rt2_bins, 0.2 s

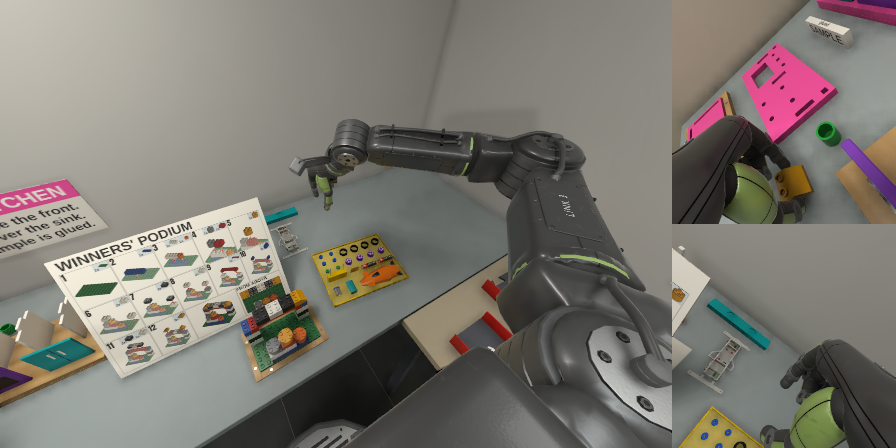R 551 -260 1034, 0 -1 -100, 100 1 0, 28, tips 15 17 124, 15 76 125, 6 44 74, -10 40 66, -21 39 59. L 499 600 800, 1 -1 -100, -12 -99 1, 19, tips 15 -21 125, 16 -68 126, 6 -43 74, -10 -40 66, -22 -39 60. Base. Camera 94 -40 1438, 62 -36 -70, -50 -87 0

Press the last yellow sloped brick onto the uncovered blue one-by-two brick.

0 128 128 128 128 128 128 181 128 128 128 128 128 128 128 128 128 128 128 128 128 128 128 128 128 139 128 128 128 209 128 128 128 128 129 128 128 128 128 128 128 128 128 128 128 128 128 128
